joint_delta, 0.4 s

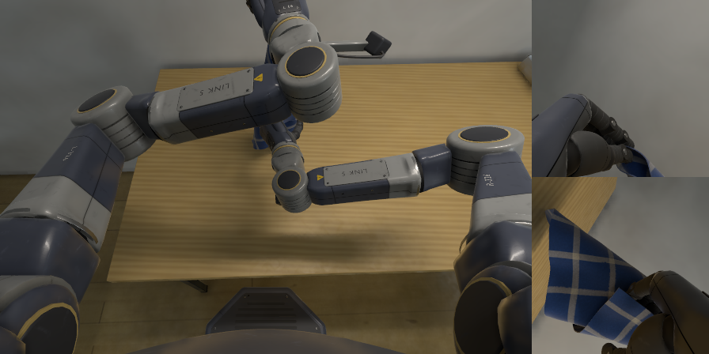R joints 24 65 -117 101 -25 -81 25, 548 -61 989, 83 -52 -20, 53 85 0, 31, tips 15 23 124, 21 70 125, 4 69 125, -12 70 122, -28 73 109. L joints 0 75 -72 97 -18 -103 74, 573 -21 1233, 78 13 -61, -59 -17 -79, 0, tips 15 -44 125, 22 -54 127, 4 -48 125, -12 -47 122, -28 -49 109. Torso joints 633. Base. Head 0 60. Camera 101 -1 1477, 49 0 -87, 0 -100 0

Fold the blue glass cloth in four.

R493498505496502498498488t500504500i500493500m500492500r500492500l500492500 L500500500500499500500500t506457476i496525488m501511493r500499500l500499500 B500500500 E500500
